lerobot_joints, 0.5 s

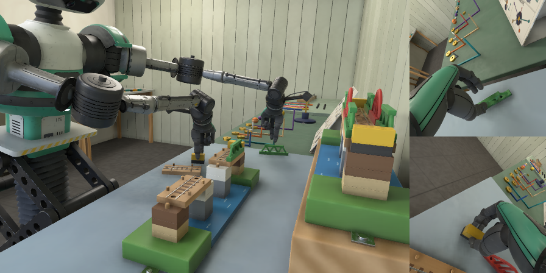R joints 77 -17 -87 59 90 -57 -41, 361 300 32, 0 1 -100, -34 94 1, 18, tips 15 30 124, 23 63 125, 6 62 125, -10 40 64, -21 39 58. L joints 87 49 -84 54 51 -97 113, 576 529 67, 0 1 -100, 29 -96 -1, 26, tips 15 -26 124, 24 -67 125, 6 -67 125, -10 -40 66, -22 -39 60. Torso joints 216. Base. Camera 770 -601 331, -38 89 -23, 92 40 2
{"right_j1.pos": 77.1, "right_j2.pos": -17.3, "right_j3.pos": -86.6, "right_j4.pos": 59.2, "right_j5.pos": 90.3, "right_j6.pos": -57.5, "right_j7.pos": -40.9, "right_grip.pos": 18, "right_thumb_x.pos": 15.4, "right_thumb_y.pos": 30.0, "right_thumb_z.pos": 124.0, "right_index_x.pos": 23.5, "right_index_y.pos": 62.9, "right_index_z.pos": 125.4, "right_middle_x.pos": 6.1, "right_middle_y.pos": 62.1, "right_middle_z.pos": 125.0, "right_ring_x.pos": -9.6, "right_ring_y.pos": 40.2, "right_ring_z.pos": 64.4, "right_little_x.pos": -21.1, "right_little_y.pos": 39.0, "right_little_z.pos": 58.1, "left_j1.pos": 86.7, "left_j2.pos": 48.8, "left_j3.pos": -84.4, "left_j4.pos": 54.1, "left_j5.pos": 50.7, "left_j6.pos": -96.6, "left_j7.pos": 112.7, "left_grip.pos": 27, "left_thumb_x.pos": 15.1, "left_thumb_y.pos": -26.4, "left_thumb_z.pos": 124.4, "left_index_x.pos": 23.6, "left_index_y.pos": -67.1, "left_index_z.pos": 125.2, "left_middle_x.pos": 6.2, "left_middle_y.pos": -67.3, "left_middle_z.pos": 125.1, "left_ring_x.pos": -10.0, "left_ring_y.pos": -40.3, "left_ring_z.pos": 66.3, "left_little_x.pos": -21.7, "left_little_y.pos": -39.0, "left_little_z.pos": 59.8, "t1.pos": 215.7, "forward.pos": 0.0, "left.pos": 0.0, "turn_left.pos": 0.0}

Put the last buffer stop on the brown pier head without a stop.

{"right_j1.pos": 81.7, "right_j2.pos": -6.7, "right_j3.pos": -85.2, "right_j4.pos": 72.6, "right_j5.pos": 91.7, "right_j6.pos": -59.2, "right_j7.pos": -35.0, "right_grip.pos": 3, "right_thumb_x.pos": 16.1, "right_thumb_y.pos": 41.3, "right_thumb_z.pos": 120.9, "right_index_x.pos": 22.6, "right_index_y.pos": 57.2, "right_index_z.pos": 123.4, "right_middle_x.pos": 6.3, "right_middle_y.pos": 56.1, "right_middle_z.pos": 123.0, "right_ring_x.pos": -9.5, "right_ring_y.pos": 40.2, "right_ring_z.pos": 59.2, "right_little_x.pos": -20.7, "right_little_y.pos": 39.6, "right_little_z.pos": 53.9, "left_j1.pos": 86.7, "left_j2.pos": 48.8, "left_j3.pos": -84.4, "left_j4.pos": 54.1, "left_j5.pos": 50.7, "left_j6.pos": -96.6, "left_j7.pos": 112.7, "left_grip.pos": 27, "left_thumb_x.pos": 15.2, "left_thumb_y.pos": -26.2, "left_thumb_z.pos": 124.4, "left_index_x.pos": 23.8, "left_index_y.pos": -66.7, "left_index_z.pos": 125.4, "left_middle_x.pos": 6.1, "left_middle_y.pos": -67.4, "left_middle_z.pos": 125.0, "left_ring_x.pos": -9.6, "left_ring_y.pos": -40.2, "left_ring_z.pos": 66.2, "left_little_x.pos": -21.0, "left_little_y.pos": -38.9, "left_little_z.pos": 59.6, "t1.pos": 215.9, "forward.pos": 0.1, "left.pos": 0.1, "turn_left.pos": 0.0}
